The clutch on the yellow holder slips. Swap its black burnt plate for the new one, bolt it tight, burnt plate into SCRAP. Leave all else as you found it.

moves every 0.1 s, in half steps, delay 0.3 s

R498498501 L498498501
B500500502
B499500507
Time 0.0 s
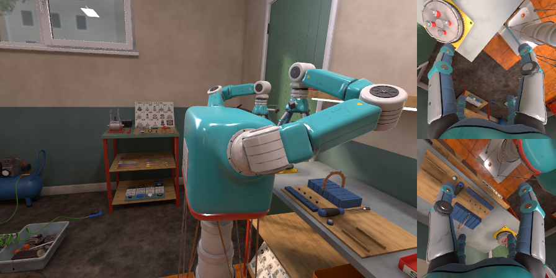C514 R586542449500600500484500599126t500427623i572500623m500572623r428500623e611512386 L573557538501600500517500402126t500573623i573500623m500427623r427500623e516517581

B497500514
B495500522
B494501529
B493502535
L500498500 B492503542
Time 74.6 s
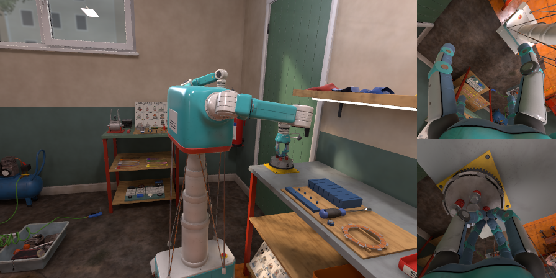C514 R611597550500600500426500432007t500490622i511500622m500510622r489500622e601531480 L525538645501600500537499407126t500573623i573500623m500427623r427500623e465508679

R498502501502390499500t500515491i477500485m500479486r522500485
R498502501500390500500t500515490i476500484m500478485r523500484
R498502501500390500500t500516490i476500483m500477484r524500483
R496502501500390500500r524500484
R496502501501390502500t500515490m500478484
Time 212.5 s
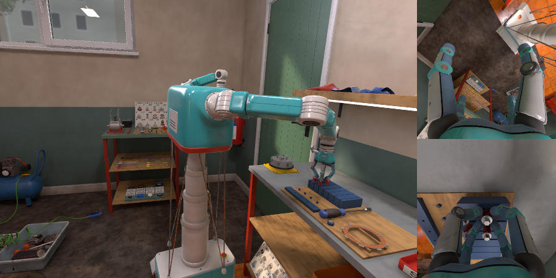C514 R641604490500600500584500446025t500480623i519500623m500519623r481500623e596521442 L526538646501600500537499407126t500573623i573500623m500427623r427500623e465507679

R500486500t500496500i504500500m500505500r496500500
R498474501
R498466501m500504500
R497462505500502500500
R492458517500508500500
R484462532500514500500
R478470552500522500500
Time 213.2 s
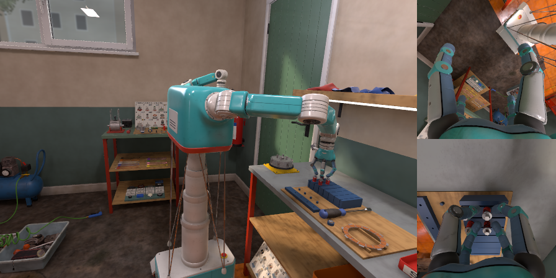C514 R641598490500600500584500446033t500477623i523500623m500523623r477500623e596518441 L526538645501600500537499407126t500573623i573500623m500427623r427500623e465507679

R472480568500528500500
R467488580500532500500
R462494586500534500500
R461496590500534500500e517500558
R461498590502534499500e516500564
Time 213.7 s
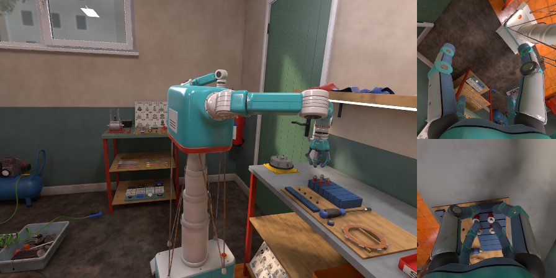C514 R636591504500600500572500431034t500476623i523500623m500524623r477500623e598516448 L526538645501600500537499407126t500573623i573500623m500427623r427500623e465507679

R461498590502534499500e513500567
R459498591500534500500
R461496590500532500500
R462498586500530500500
R464498579500524500500
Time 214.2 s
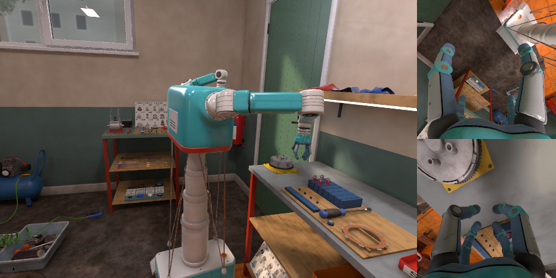C514 R624591532500600500544500410034t500476623i523500623m500524623r477500623e602516467 L526538645501600500537500407126t500573623i573500623m500427623r427500623e465508679

R469498571500518500500
R475498559
R481498543502504499500
R488498522
hold
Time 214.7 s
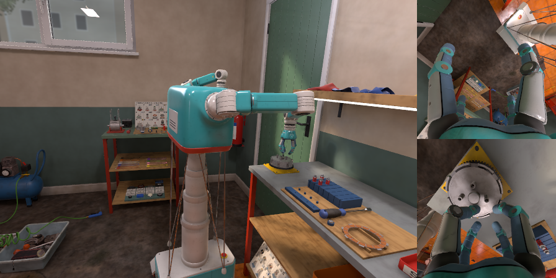C514 R617591551499600500525500403034t500476623i523500623m500524623r477500623e601518485 L526538646501600500537499407126t500573623i573500623m500427623r427500623e465508679

hold
hold
hold
R498510499
R498522499
R499528498
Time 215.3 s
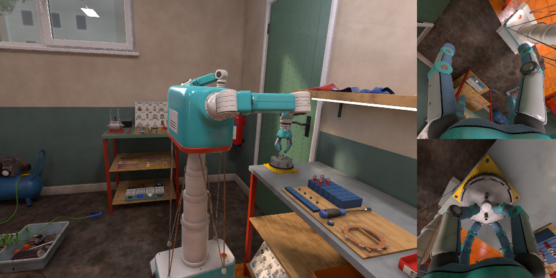C514 R615591556500600500524500403034t500476623i523500623m500524623r477500623e601519487 L526538646501600500537499407126t500573623i573500623m500427623r427500623e465508679

R500528500
R498526499
R498520499
R499516498
R498514501
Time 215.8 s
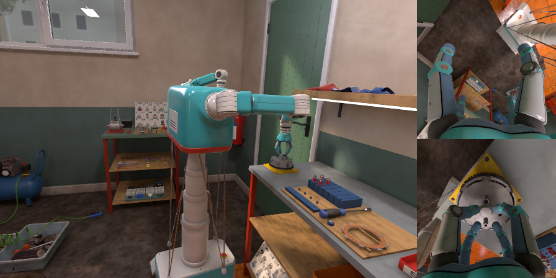C514 R615599556499600500524500403034t500476623i523500623m500524623r477500623e601523488 L526538646501600500537499407126t500573623i573500623m500427623r427500623e465508679

R498508501
hold
hold
Rt500505500i495500500m500496500r504500500
hold
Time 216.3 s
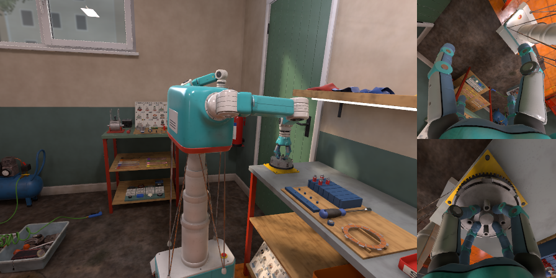C514 R615602556500600500524500403034t500476623i523500623m500524623r477500623e601525489 L525538646501600500537499407126t500573623i573500623m500427623r427500623e465508679

Rt500505500m500496500
Rt500505500i495500500m500495500r504500500
Rt500501500i495500500r504500500
Rt500499500i499500500m500495500r504500500
Rt500506498i492500497m500493497r507500497
Rt500516492i480500489m500480489r520500489
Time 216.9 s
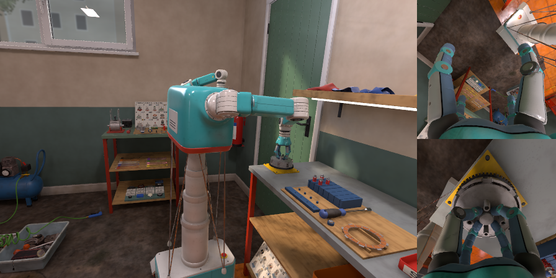C514 R615602556500600500524501403024t500482624i518500623m500519623r481500623e601525489 L526538646501600500537499407126t500573623i573500623m500427623r427500623e465508679

Rt500524485i469500478m500471479r530500479
Rt500524484i468500476m500469477r531500477
Rt500523485i469500478m500469478r531500478
Rt500522486i470500479
hold
hold
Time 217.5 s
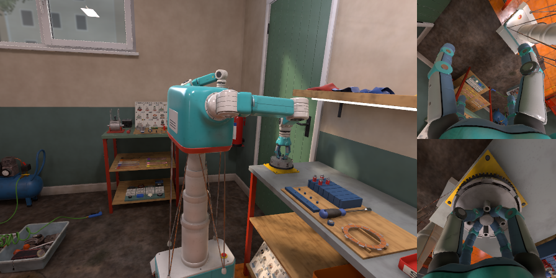C514 R615602556500600500524501403019t500484622i515500622m500517622r483500622e601525489 L526538646501600500537499407126t500573623i573500623m500427623r427500623e465508679

R499490496
R499482496
R499474498
R499470498
R499466496
R499464496
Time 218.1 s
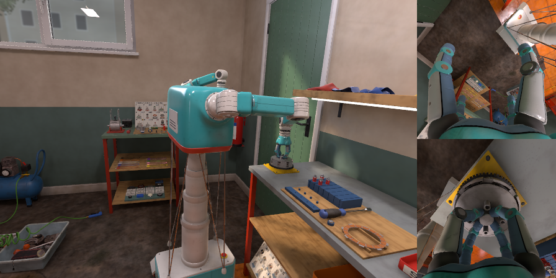C514 R615600556499600500525501403019t500484622i515500622m500517622r483500622e601524489 L526538646501600500537499407126t500573623i573500623m500427623r427500623e465508679

R499464498
R500468500
R500478500
hold
hold
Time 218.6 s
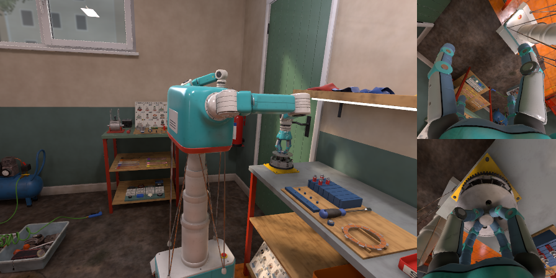C514 R615592555499600500524501403018t500484622i516500622m500516622r483500622e601519487 L526538645501600500537499407126t500573623i573500623m500427623r427500623e465508679

hold
R507496473
R517496443
R525496420
R528496411
R532498408
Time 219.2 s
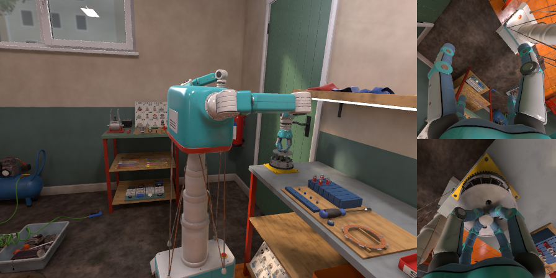C514 R617591550500600500524500403018t500484622i516500622m500516622r483500622e602518481 L526538646501600500537499407126t500573623i573500623m500427623r427500623e465508679

R531498406e497488424
R531496404e491488426
R531496404e488492429
R531496404e485494434
R533496403e482494437
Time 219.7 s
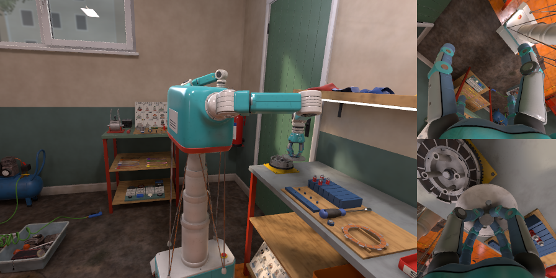C514 R624591526500600501524501403018t500484622i516500622m500516622r483500622e601516459 L526538646501600500537499407126t500573623i573500623m500427623r427500623e465507679

R533496405e478492438
R531496406
R533496403
R531498404
R531496406
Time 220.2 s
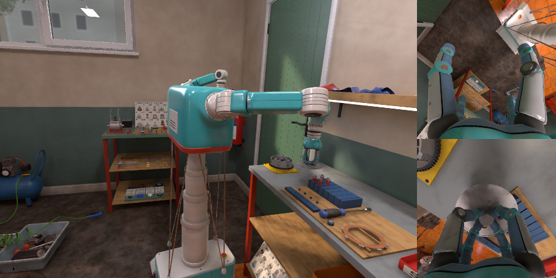C514 R633591500500600501524501403018t500484622i516500622m500516622r483500622e595514441 L526538646501600500537499407126t500573623i573500623m500427623r427500623e465507679

R531496406
R530500408
R528504415
R522516433498500499500
R515526452
